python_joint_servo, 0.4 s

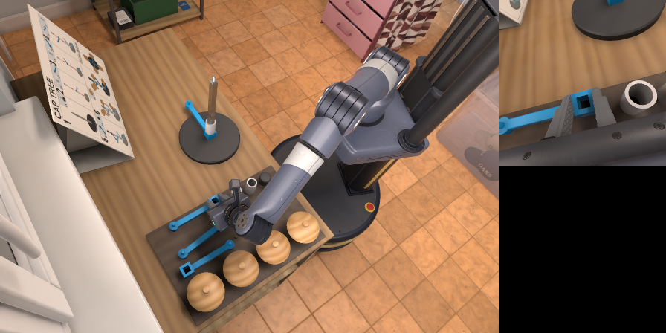R joints -39 74 49 136 -78 124, 591 240 40, 27 -66 -70, -92 -39 1, 29. Torso joints 457. Base. Camera 707 644 1005, -21 -45 -87, -97 20 13
arm.servo_j([-0.687, 1.284, 0.855, 2.376, -1.367, 2.161])
arm.gripper.move(0.029)
torso.move(0.457)
base.move(0.000, 0.000, 0.000)

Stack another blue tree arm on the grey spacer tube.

arm.servo_j([-0.675, 1.186, 0.919, 2.375, -1.385, 2.130])
arm.gripper.move(0.018)
